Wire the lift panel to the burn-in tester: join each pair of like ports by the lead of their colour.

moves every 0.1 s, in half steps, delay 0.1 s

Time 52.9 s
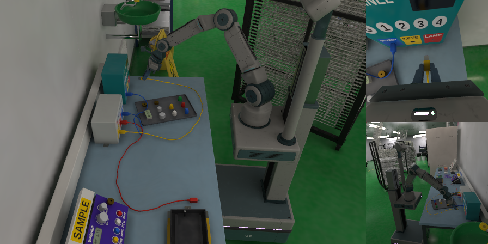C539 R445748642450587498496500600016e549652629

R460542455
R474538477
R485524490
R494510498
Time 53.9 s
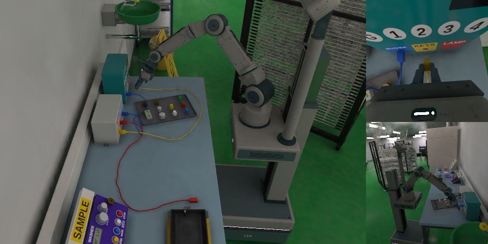C539 R437756634450587498496500600016e538657624

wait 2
R496498499
R491498499
R488498499
R488496499502500501500
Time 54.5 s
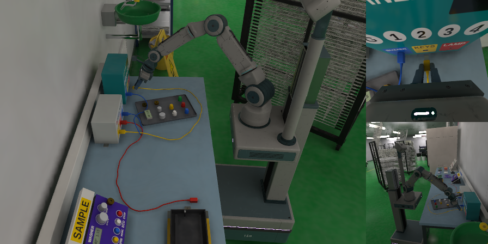C539 R436756634450587497496500600016e538657624

R488496499
R490498498
R488500499
R488498499
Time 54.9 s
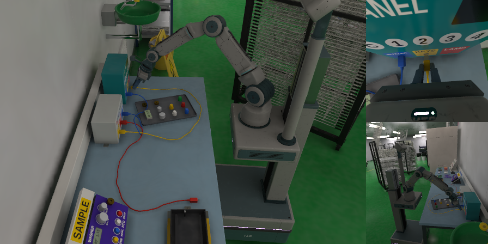C539 R433755633450586498496500600016e536658623

R488498499
R490500500
R488502499
R486504500
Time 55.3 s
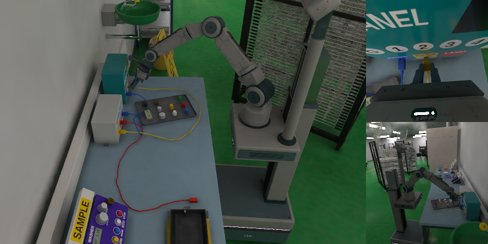C539 R431755633450587498496500600016e535659623

R484504499
R484504499499500502500
R481504499
R478504500
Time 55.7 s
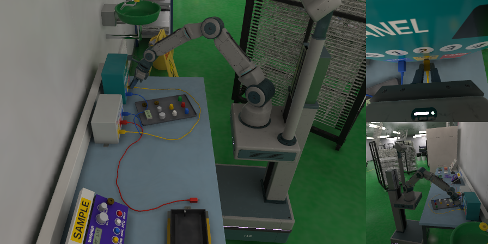C539 R430755633450586498496500600016e534660623

R481504499
R480504498
hold
R484504499
R488504499
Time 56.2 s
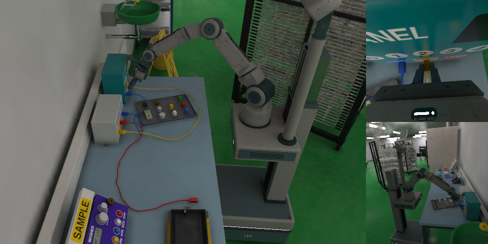C539 R429755633451587498496500600016e533661623

R491504499
R492504497
hold
R493504500
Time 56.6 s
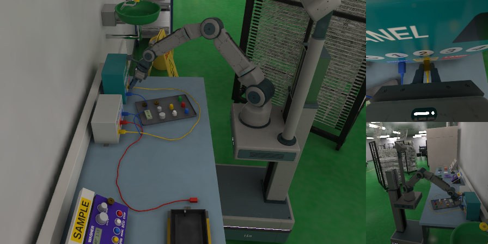C539 R429755633450587498496500600016e533661623

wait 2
R498504499
R503504500
R506502499
hold
